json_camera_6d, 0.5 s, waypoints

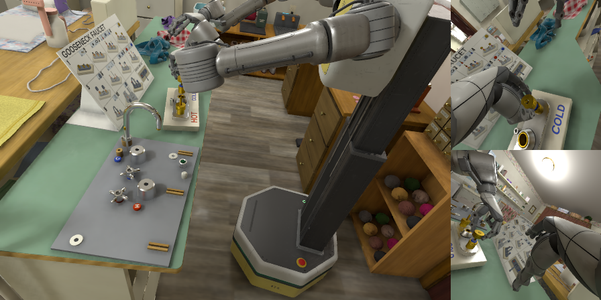R -186 -482 1197, -50 86 13, -44 -12 -89, 104, tips 9 -10 133, 25 112 135, 6 113 135, -11 113 131. L -175 -295 1109, -13 74 66, 80 46 -37, 29, tips 15 -27 134, 26 -73 136, 7 -73 135, -11 -47 60. Base. Camera 1479, 12 -75 -66
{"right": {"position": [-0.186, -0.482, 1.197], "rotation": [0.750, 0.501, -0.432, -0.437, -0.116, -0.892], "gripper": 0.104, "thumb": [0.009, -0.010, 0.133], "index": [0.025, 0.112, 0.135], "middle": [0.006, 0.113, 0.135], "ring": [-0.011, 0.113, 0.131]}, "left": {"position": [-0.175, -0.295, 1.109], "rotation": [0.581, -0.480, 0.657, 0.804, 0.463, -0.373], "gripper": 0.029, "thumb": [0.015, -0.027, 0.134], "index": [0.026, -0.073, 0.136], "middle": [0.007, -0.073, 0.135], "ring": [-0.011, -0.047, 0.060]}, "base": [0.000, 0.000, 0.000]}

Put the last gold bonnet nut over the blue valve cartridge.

{"right": {"position": [-0.186, -0.482, 1.197], "rotation": [0.750, 0.501, -0.432, -0.437, -0.115, -0.892], "gripper": 0.104, "thumb": [0.009, -0.010, 0.133], "index": [0.025, 0.112, 0.135], "middle": [0.007, 0.113, 0.135], "ring": [-0.011, 0.113, 0.131]}, "left": {"position": [-0.177, -0.286, 1.119], "rotation": [0.582, -0.480, 0.657, 0.804, 0.464, -0.373], "gripper": 0.015, "thumb": [0.014, -0.044, 0.130], "index": [0.024, -0.063, 0.133], "middle": [0.007, -0.066, 0.133], "ring": [-0.011, -0.046, 0.060]}, "base": [0.000, 0.000, 0.000]}
